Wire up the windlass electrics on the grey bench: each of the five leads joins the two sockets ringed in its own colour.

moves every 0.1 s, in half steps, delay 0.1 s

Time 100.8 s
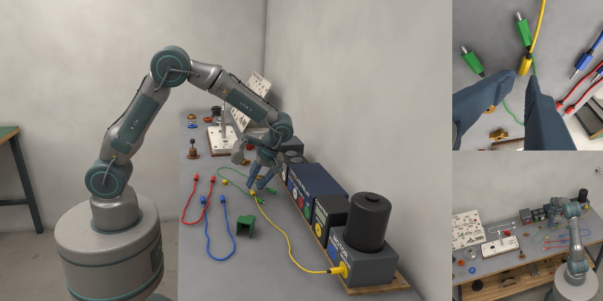C523 R522636492467592520406469488021e461528476

R495520482
R497510476
R501500474
R501496478500500500500
R501498486
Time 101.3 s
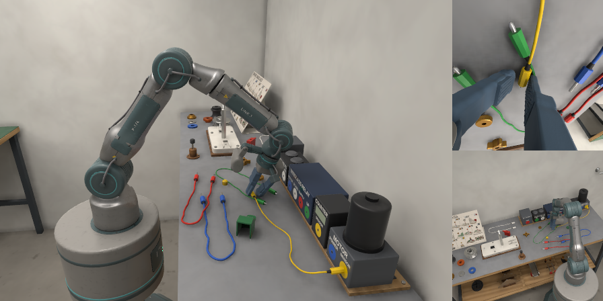C523 R522640487467592520406469488021e463529474

hold
R498498498
hold
hold
hold
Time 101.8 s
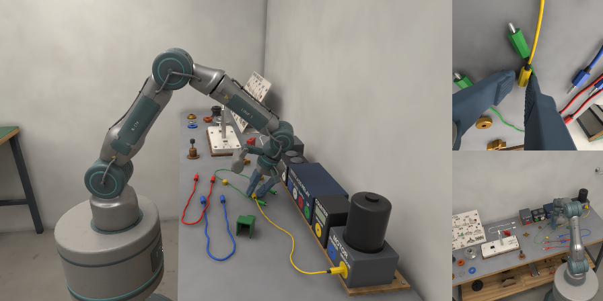C523 R522640486467592520406469488021e463530473

hold
R499496482500496500500
R502496466502494500500
R501498474
hold
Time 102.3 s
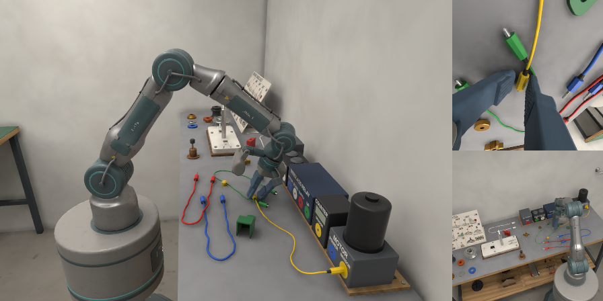C523 R522640481466592520406469485021e463530472

R500502500
R502504500498500500487
hold
hold
hold
